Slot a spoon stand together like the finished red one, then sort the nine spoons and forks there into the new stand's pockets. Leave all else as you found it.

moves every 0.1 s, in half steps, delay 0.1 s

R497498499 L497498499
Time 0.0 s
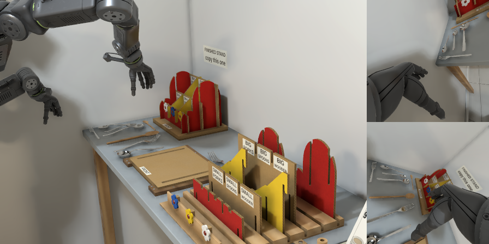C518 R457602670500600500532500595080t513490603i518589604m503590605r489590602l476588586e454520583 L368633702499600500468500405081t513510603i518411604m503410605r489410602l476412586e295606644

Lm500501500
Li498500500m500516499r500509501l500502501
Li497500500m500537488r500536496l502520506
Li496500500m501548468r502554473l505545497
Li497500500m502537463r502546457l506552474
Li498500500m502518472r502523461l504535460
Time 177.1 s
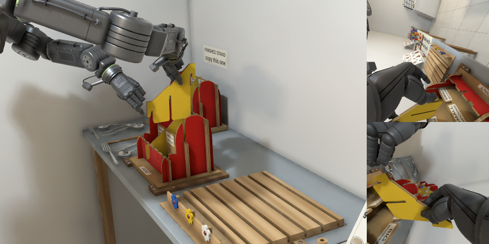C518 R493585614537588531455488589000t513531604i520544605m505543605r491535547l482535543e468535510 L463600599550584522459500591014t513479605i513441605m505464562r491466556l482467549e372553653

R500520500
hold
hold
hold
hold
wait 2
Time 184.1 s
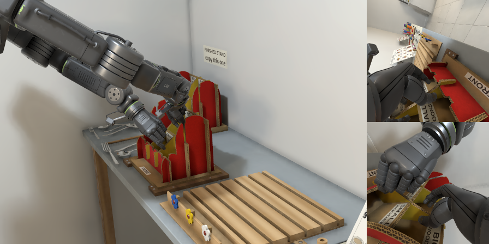C518 R493616612538589526451495587028t512518604i520559606m505559605r492534555l482533549e461549521 L475629604548584524458498591014t513479604i513442605m506464562r492466555l482467549e384556637

R489402460
R497414459
R499434466
R499456479
R497478491
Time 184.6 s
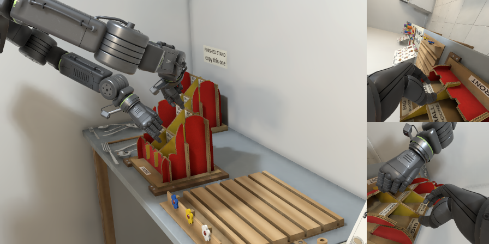C518 R491599605538588526451495587028t512518604i520559606m505559605r492534555l482533550e466539507 L473624603548583526457497590014t513479604i513442605m506464562r492466555l482467550e382556642

R497490497
hold
L496498499
hold
Ri499502500
Rt500494501i498509501m499494497
Rt500483501i497520501m499484482
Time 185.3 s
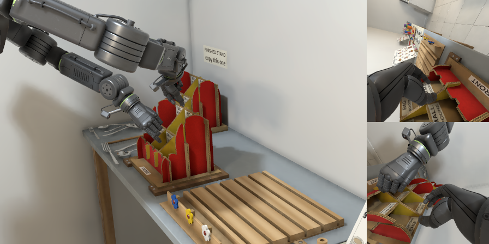C518 R491597603538589526451495587028t512518604i520559606m505559605r492534555l482533550e466537505 L473624603548584526457497590014t513479604i513442605m506464562r492466555l482467550e382556642

Rt501475499i495524499m500478466
Rt501477498i496521497m501483466
Ri496512497m501493478
Rm500500489
Rm500500494
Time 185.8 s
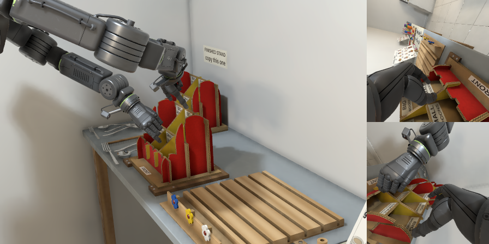C518 R491597603538589526451495587057t513492604i515588604m505536569r492534555l482533550e466537505 L473624603548584526457497590014t513479604i513442605m506464562r492466555l482467550e382556642

Rt500499500i499500500m500500496
R499494484499506504500t499510501i499495501 L489490506496496501500
R503486453496514512500t500515501i500489501 L476478517489490504500
R506482424491524518500t500515501i500489501e500470445 L461466528479484507500
R507484407491530522500t500510500i500488500 L449456536472478510500
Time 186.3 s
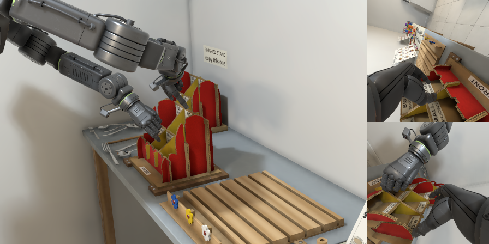C518 R492596600536590524454494589050t512498605i513584605m505537562r492534555l482533550e466536502 L472623604547585525455499589014t513479604i513442605m506464562r492466555l482467550e380556643

R507490407491536522500t500509500i500487500 L441452543468474513500
R503500415491538522500t500512500i500487500 L439450546467474513500
R501510428492540520500t500508500i500487500 L441452549466474511500
R500518437495542516500t500508500i500495500 L443456549466474511500
R497524446496544514500t500501500i500496500 L443460551466472511500
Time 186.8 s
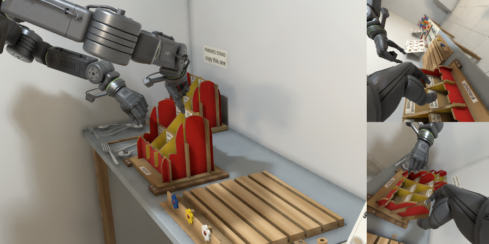C518 R493595581525596510481495598023t513514605i513565605m505537562r492534555l482533550e464530488 L460613613536592512438514578014t513479604i513442605m506464562r492466555l482467550e365555656

R495528453497544511500t500502500i500498500 L446462552467472513500
R494532458497544511500t500502500i500497500 L448464553467472513500
R495534460499544509500t501511498i501489498m500500498r500500498l500500499 L451468555467474513500
R493536460499546509500t500504499i500498500m500501500r501500500l501500500 L454472558467474513500
R492538458499546509500t500499500i500501500m500500501r500500501 L454476558467474513500
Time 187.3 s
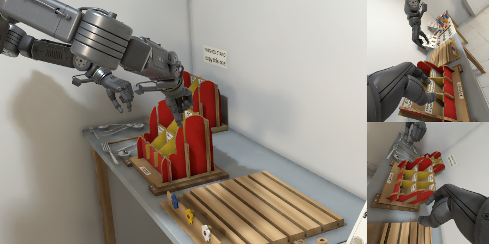C518 R493602569518598500515497599015t513519605i513559605m505536562r492534555l482533550e460531481 L448605624526596494422525557014t513479604i513442605m506464562r492466555l482467550e351551664

R492540456501546508500i499505501m500500501r500500501l500500501 L455480560468472513500
R492540456503546508500t500497501 L457480559468472511500
R490542457504546507500t500499500 L457480559468474511500
R490542457504546507500 L457482559466474511500
R490544457504546507500 L457484561467474513500
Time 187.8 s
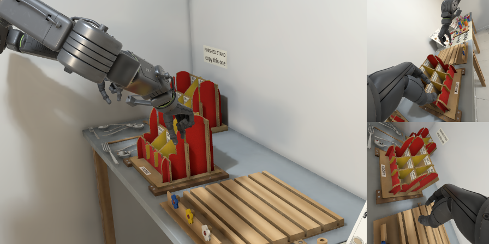C518 R491611560510599496548498588016t513519605i513560605m505537562r492534556l482533550e455536476 L438600636521594475410529533014t513479604i513442605m506464562r492466555l482467550e338546669

R490544459504544505500 L459486560467472513500
R490546457506544504500 L459488560467472513500
R492546456506546504500 L459490560468474513500
R491546454506546504500 L460492562468474513500e465484503
R492548456504546505500 L460494562468474513500e469484502
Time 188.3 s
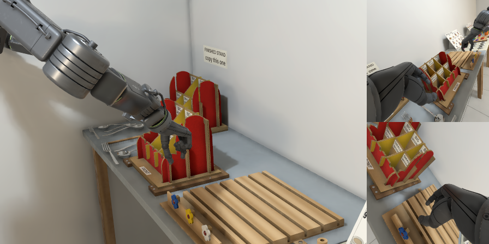C518 R490621550504600498575498566016t513519604i513560605m505537562r492534556l482533550e449542473 L429597649519587455403525506014t513479604i513442605m506464562r492466555l482467550e327542671

R492554463504540505500 L460496564467472513500
R492566471503530503500e479538513 L460500564467472513500
R494562481503518501500 L460502564468472513500
R495538491 L463502565468472511500
R496514495500504500500 L462502563468472511500
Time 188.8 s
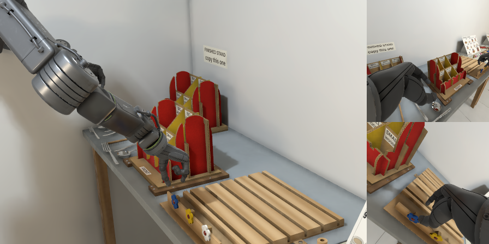C518 R488634543500600500590500543016t513519604i513560605m505537562r492534556l482533550e443549474 L420596663523575438403513480014t513479604i513442605m506464562r492466555l482467550e321539671

R497502499 L462502561468474513500
L464502556472476511500
L473502545478482510500
L482500529485488505500
L490500514492494503500
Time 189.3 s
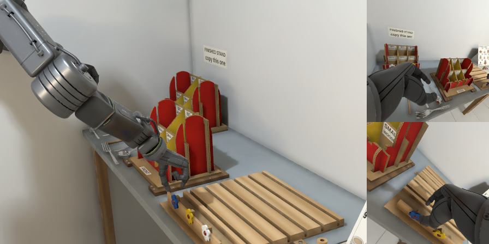C518 R488636542500600500591500541016t513519604i513560605m505537562r492534556l482533550e443550474 L413596676530562428408498461014t513479604i513442605m506464562r492466555l482467550e317539670

hold
hold
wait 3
R501500497 L501500496
hold
hold
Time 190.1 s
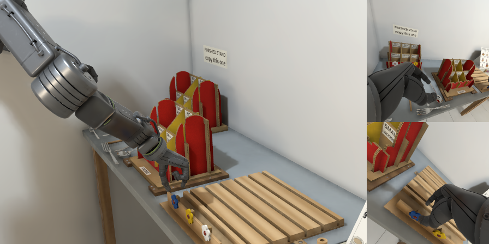C518 R488636542500600500591500541016t513519604i513560605m505537562r492534556l482533550e443550474 L412596678531560426409496458014t513479604i513442605m506464562r492466555l482467550e317539670

hold
hold
R499516498
R499532496
R499542496
R499540496500498500500
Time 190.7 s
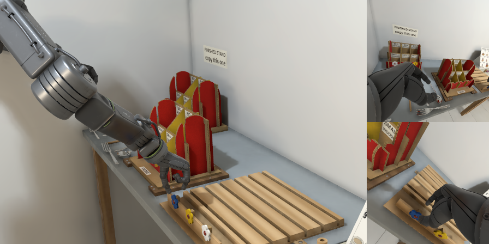C518 R488639542500600500591500541016t513519604i513560605m505537562r492534556l482533550e442552475 L412596677531560426409496458014t513479604i513442605m506464562r492466555l482467550e317539670

R499526498
hold
hold
Rt500503500i500497500
Rt500505500i500495500
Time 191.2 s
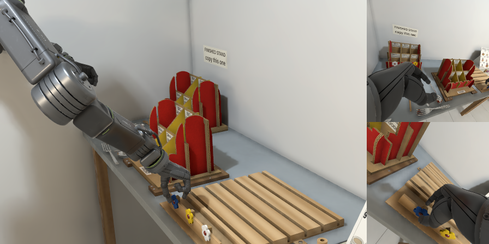C518 R488644542500600500591500542016t513519604i513560605m505537562r492534556l482533550e441555478 L412596677531560426409496458014t513479604i513442605m506464562r492466555l482467550e317539670

hold
Rt500504500i500495500
Rt500504500i500495500
Ri500495500
Rt500504500i501495500
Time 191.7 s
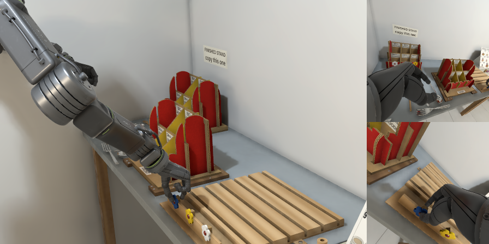C518 R488644542500600500591500542007t513525604i513553605m505536562r492534556l482533550e441555478 L412596677531560426409496458014t513479604i513442605m506464562r492466555l482467550e317539670

Rt499500500i501495500
Rt500503499i500496499
Rt501507498i501493497m500500499r500500498l501500499
Rt502513496i502490496m500500497l501500498
Ri502490496r500500497
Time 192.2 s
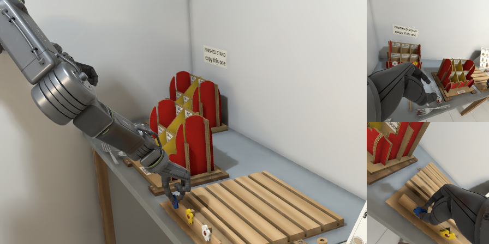C518 R488644542500600500591500542005t513526604i513550605m505537562r492534555l482533550e441555478 L412596677531560426409496458014t513479604i513442605m506464562r492466555l482467550e317539670

Rt501513496i501490496m500500497l501500498
Ri501489496m500500497r500500498l500500498
Rr500500498
Rm500500497r500500498l500500498
hold
Rm500500498r500500498l500500498
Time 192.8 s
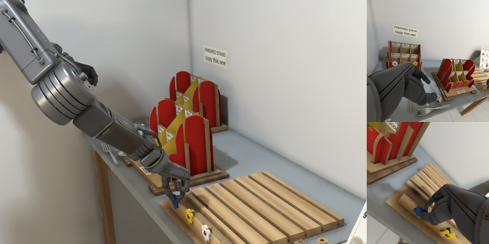C518 R488644542500600500591500542003t513527604i513549605m505537557r492534551l482533546e441555478 L412596677531560426409496458014t513479604i513442605m506464562r492466555l482467550e317539670

R497496499m500500498r500500498
R497478499
R498458501m500500498r500501498l500501498
R494442513
R485434530
R473430558
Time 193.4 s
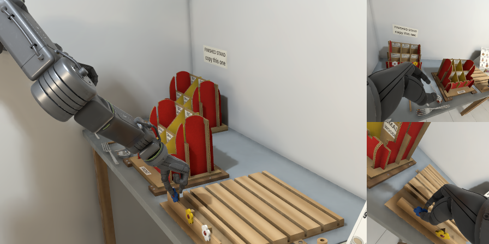C518 R488638543500600500591500542003t513527604i513549605m505537554r492534548l482534544e442552475 L412596677531560426409496458014t513479604i513442605m506464562r492466555l482467550e317539670

R464430580t502512496m500501499r499501499l500501499e516504522
R459436596e515518539
R457444603
R459458611
R463472616500502500500
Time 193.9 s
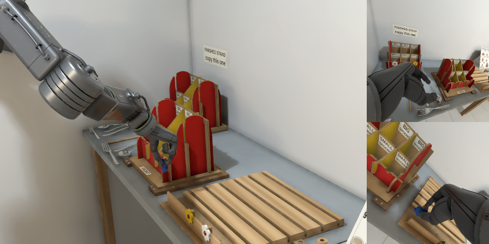C518 R482625558500600500591500542004t513527604i513550605m505538553r491535547l482535542e445553480 L412596677531560426409496458014t513479604i513442605m506464562r492466555l482467550e317539670

R467486621
R469494622e499546610
R474498623
R476502622
R478508623
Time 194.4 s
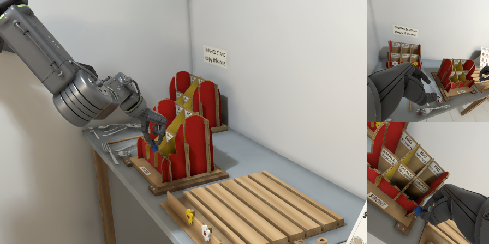C518 R473620587500600500591500541004t513527604i513550605m505538553r491535547l482535542e444564502 L412596678531560426409496458014t513479604i513442605m506464562r492466555l482467550e317539670

R483514618
R489526592
R495534561
R499528528
hold
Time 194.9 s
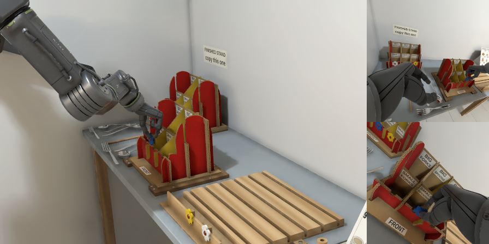C518 R470625611500600499591500541004t513527604i513550605m505538553r491535547l482535542e440568526 L412596678531560426409496458014t513479604i513442605m506464562r492466555l482467550e317539670

R499504498
hold
hold
hold
hold
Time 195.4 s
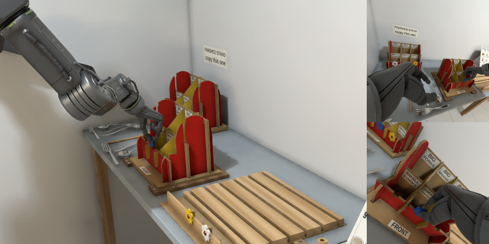C518 R470627612500600500591500541004t513527604i513550605m505538553r491535547l482535542e439569527 L412596678531560426409496458014t513479604i513442605m506464562r492466555l482467550e317539670

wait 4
R501498496
hold
hold
hold
R501512497499498498500
R501526497501498497500e500500506
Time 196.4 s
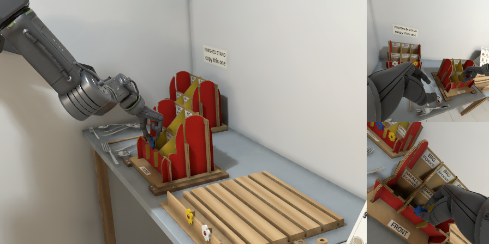C518 R470627612501600500591500541004t513527604i513550605m505538553r491535547l482535542e440569527 L412596678531560426409496458014t513479604i513442605m506464562r492466555l482467550e317539670

R499540498501496497500
R499542498
R499538496
R499528496
R499516496
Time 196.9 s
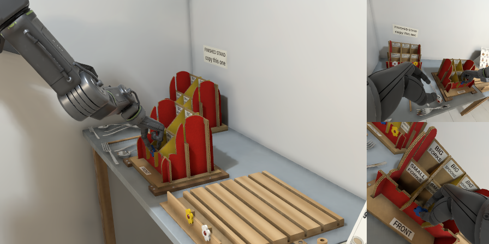C518 R470635612502600500590498543004t513527604i513550605m505538553r491535547l482535542e438569529 L412596678531560426409496458014t513479604i513442605m506464562r492466555l482467550e317539670

hold
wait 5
R499502496t501505499i501494499
R499500496t500499500i500499500
Ri500501500
Rt500498500i500501500
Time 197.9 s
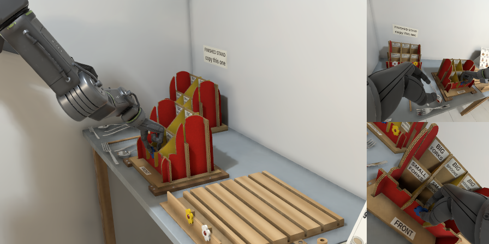C518 R470636612502600500590498543005t513526604i513551606m505538552r491535547l482535542e438569529 L412596678531560426409496458014t513479604i513442605m506464562r492466555l482467550e317539670

Rt500498500i500502500
R499498498t500497500i500503500
Rt500497500i500504499
Ri500504499m500500502r500499502l500500501
Ri500503500m500499506r500499505l501498504
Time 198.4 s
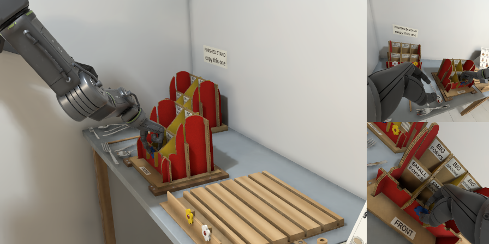C518 R470636612502600500590498543010t513523604i513554605m505538552r491535547l482535542e438570529 L412596678531560426409496458014t513479604i513442605m506464562r492466555l482467550e317539670

R499482496t500499500m500499507r500499504l500499503
R498450494502498499500i500501500m500499506l501498505
R492430471501494502500t500497500i500503500m500500504r500500502
R486430433501486504500m500500503l501499503e531484411
R481444399500482506500r500500502e533478379
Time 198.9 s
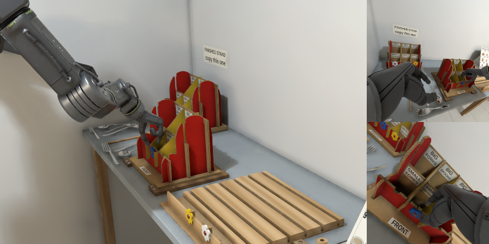C518 R470628609501600501589498545014t513521604i513558605m505537561r491534552l482533548e439569526 L412596678531560426409496458014t513479604i513442605m506464562r492466555l482467550e317539670

R484460377501480508500r500500502l500500501e528468364
R493474367501480508500l500500501e522458364
R510484366500484506500r500500502e517446370
R525494367499490504500e515440381
R539504371497496503500
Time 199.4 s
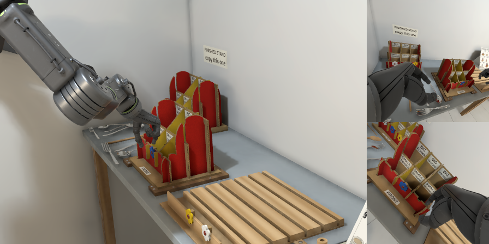C518 R469621583497600501582502557016t513520604i513560605m505537562r491534555l482532550e445562497 L412596677531560426409496458014t513479604i513442605m506464562r492466555l482467550e317539670

R548512374496500501500
R556514378497504499500
R559516379497506497500
R559518379496510495500
R557520380496512495500
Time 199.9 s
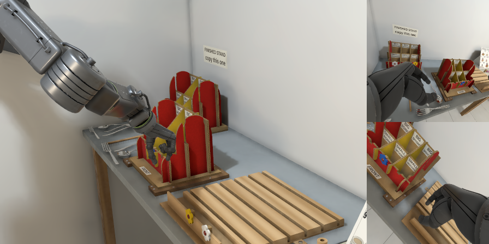C518 R480624555497600499583503555016t513519604i513560605m505537562r491534555l482532550e446549477 L412596677531560426409496458014t513479604i513442605m506464562r492466555l482467550e317539670

R557520380496514495500
R557522382496516495500e497460467
R557524382496518493500
R550534397496516493500
R535548423496512495500
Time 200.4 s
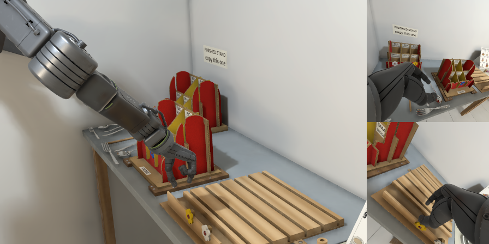C518 R493628532500600497588501547016t513519604i513560605m505537562r491534555l482532550e445539467 L412596677531560426409496458014t513479604i513442605m506464562r492466555l482467550e317539670

R520548453
R508532478
R502512493
hold
hold
